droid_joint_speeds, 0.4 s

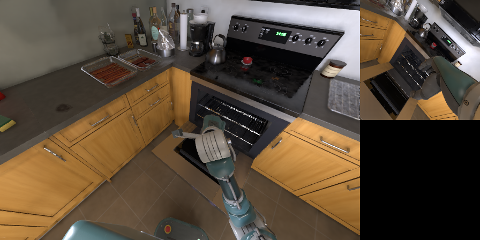R joints 20 6 -39 133 -18 -101 32, 469 2 997, 31 0 -95, 95 -1 31, 70, tips 15 4 124, 21 89 126, 4 89 125, -12 90 121, -27 92 108. Torso joints 724. Base. Head 16 49. Camera 127 20 1442, 63 18 -75, 27 -96 0

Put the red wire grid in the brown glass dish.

[-0.01, 0.00, 0.00, 0.00, 0.00, 0.01, 0.00, 0.27, 0.000, 0.000, 0.000, 0.000, 0.000, 0.000, 0.000, 0.000, 0.000, 0.000, 0.000, 0.000, 0.000, 0.000, 0.000, 0.093, 0.000, 0.000, 0.000, 0.00, 0.00]
